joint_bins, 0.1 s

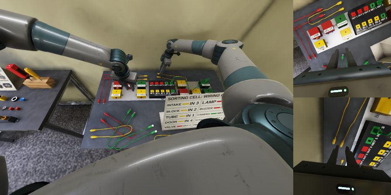R joints 75 44 -95 66 -83 64 124, 715 -365 876, 5 21 -98, -97 26 0, 28. L joints 106 9 -118 114 -98 56 73, 517 -49 1009, 16 -11 -98, -54 -84 0, 28. Torso joints 813. Base. Head -19 58. Camera 122 -25 1523, 49 -17 -85, -33 -95 0

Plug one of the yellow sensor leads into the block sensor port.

126 129 130 127 131 126 124 56 128 128 128 128 128 128 128 56 128 128 128 128 128 128
